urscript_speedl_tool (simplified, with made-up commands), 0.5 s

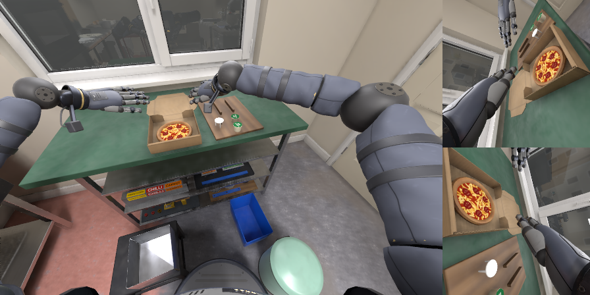R -40 317 546, 15 88 45, -84 -13 53, 30, tips 55 104 75, 27 143 97, 5 154 102, -17 142 101, -40 123 85. L -369 318 483, -12 86 49, -81 20 -55, 29, tips 56 -104 74, 27 -144 96, 4 -153 102, -18 -146 97, -40 -123 85. Base. Head 0 46. Camera 443, 0 72 70, 100 0 0

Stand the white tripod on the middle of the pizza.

right: speedl(in_tool([-0.024, -0.031, 0.013, -0.05, -0.32, -0.42]), a=5)
right: rq_move(177)
right: set_thumb([0.000, 0.000, 0.000])
right: set_index([0.000, 0.000, 0.000])
right: set_middle([0.000, 0.000, 0.000])
right: set_ring([0.000, 0.000, 0.000])
right: set_little([0.000, 0.000, 0.000])
left: speedl(in_tool([-0.015, 0.039, 0.003, 0.01, -0.27, 0.58]), a=5)
left: rq_move(177)
left: set_thumb([0.000, 0.000, 0.000])
left: set_index([0.000, 0.000, 0.000])
left: set_middle([0.000, 0.000, 0.000])
left: set_ring([0.000, 0.000, 0.000])
left: set_little([0.000, 0.000, 0.000])
set_base([0.000, 0.000, 0.000])
set_head([0.00, 0.00])
